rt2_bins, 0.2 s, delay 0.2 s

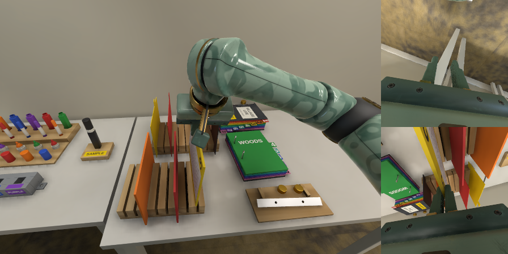R 496 -105 1070, 43 3 -90, 12 99 9, 5. L 294 149 662, 19 -22 -96, 8 97 -21, 28. Base. Head -12 37. Camera 172 -18 1336, 78 -17 -61, -21 -98 0

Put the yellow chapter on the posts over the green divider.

0 141 111 151 157 125 134 255 128 128 128 128 128 128 189 128 128 128 128 128
